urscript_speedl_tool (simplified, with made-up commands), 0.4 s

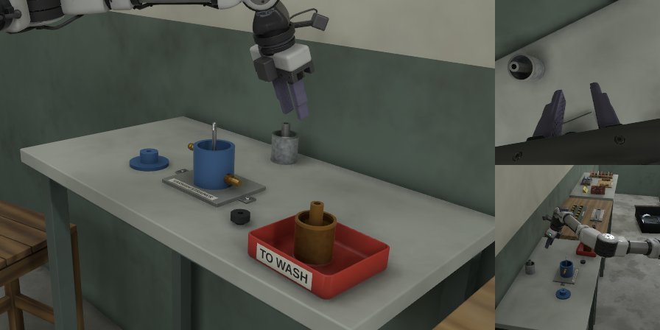R 92 239 974, 31 93 21, 55 0 -83, 34. Camera 1241, 1 34 94, 100 -4 0

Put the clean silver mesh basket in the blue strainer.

speedl(in_tool([0.097, -0.186, 0.069, 0.11, 0.01, -0.28]), a=5)
rq_move(176)
